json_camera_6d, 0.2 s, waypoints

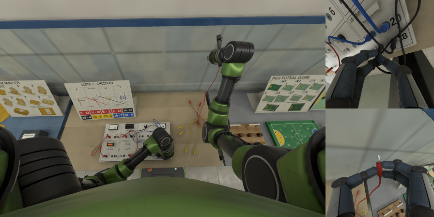R 311 -287 662, 46 -41 79, 85 -7 -53, 6, tips 0 -12 128, 12 12 131, -12 11 130. L -19 291 779, -31 49 81, 79 61 -7, 0, tips 0 1 143, 12 -13 145, -12 1 145. Base. Head 0 62. Camera 905, 0 -47 -88
{"right": {"position": [0.311, -0.287, 0.662], "rotation": [-0.272, -0.909, -0.316, 0.846, -0.069, -0.529], "gripper": 0.006, "thumb": [0.000, -0.012, 0.128], "index": [0.012, 0.012, 0.131], "middle": [-0.012, 0.011, 0.130]}, "left": {"position": [-0.019, 0.291, 0.779], "rotation": [0.532, -0.621, 0.576, 0.789, 0.611, -0.070], "gripper": 0.000, "thumb": [0.000, 0.001, 0.143], "index": [0.012, -0.013, 0.145], "middle": [-0.012, 0.001, 0.145]}, "base": [0.000, 0.000, 0.000], "head": [0.000, 1.082]}

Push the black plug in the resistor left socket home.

{"right": {"position": [0.308, -0.282, 0.635], "rotation": [-0.242, -0.895, -0.375, 0.855, -0.014, -0.518], "gripper": 0.000, "thumb": [0.000, -0.007, 0.125], "index": [0.012, 0.008, 0.128], "middle": [-0.012, 0.006, 0.128]}, "left": {"position": [-0.018, 0.296, 0.789], "rotation": [0.531, -0.620, 0.578, 0.789, 0.610, -0.072], "gripper": 0.001, "thumb": [0.000, -0.023, 0.127], "index": [0.012, 0.009, 0.135], "middle": [-0.012, 0.021, 0.133]}, "base": [0.000, 0.000, 0.000], "head": [-0.001, 1.082]}
